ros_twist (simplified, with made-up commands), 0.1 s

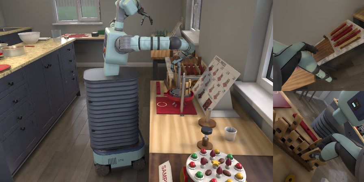R 482 -116 112, 1 0 -100, -99 14 -1, 5, tips 13 31 104, 18 49 105, 4 48 105. L 378 416 429, 0 0 -100, -100 0 0, 81, tips 13 10 103, 18 -89 104, 3 -90 105. Base. Camera -134 -1648 629, 18 91 -39, 98 -20 -2

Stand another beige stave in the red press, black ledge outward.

right_twist: {linear: {x: 0.005, y: 0.001, z: 0.206}, angular: {x: 0.00, y: 0.00, z: 0.00}}
right_gripper: {position: 0.000}
right_thumb: {thumb_x: 0.000, thumb_y: -0.013, thumb_z: 0.005}
right_index: {index_x: 0.000, index_y: 0.000, index_z: 0.000}
right_middle: {middle_x: 0.000, middle_y: 0.000, middle_z: 0.000}
left_twist: {linear: {x: 0.000, y: 0.000, z: 0.000}, angular: {x: 0.00, y: 0.00, z: 0.00}}
left_gripper: {position: 0.081}
left_thumb: {thumb_x: 0.000, thumb_y: 0.000, thumb_z: 0.000}
left_index: {index_x: 0.000, index_y: 0.000, index_z: 0.000}
left_middle: {middle_x: 0.000, middle_y: 0.000, middle_z: 0.000}
cmd_vel: {linear: {x: 0.000, y: 0.000}, angular: {z: 0.00}}
